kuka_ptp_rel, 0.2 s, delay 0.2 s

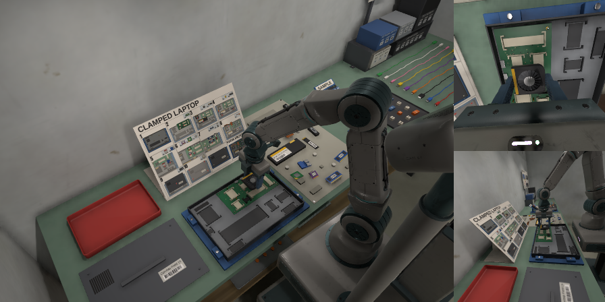R joints -16 12 6 126 -2 42 110, 415 138 76, 1 0 -100, -100 -5 -1, 57. Torso joints 440. Base. Camera -131 597 986, 58 -37 -73, -56 -83 -2

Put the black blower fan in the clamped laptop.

PTP_REL {A1 -5.07, A2 2.97, A3 1.11, A4 -4.39, A5 -1.01, A6 1.52, A7 6.68}
GRIP(46.7)
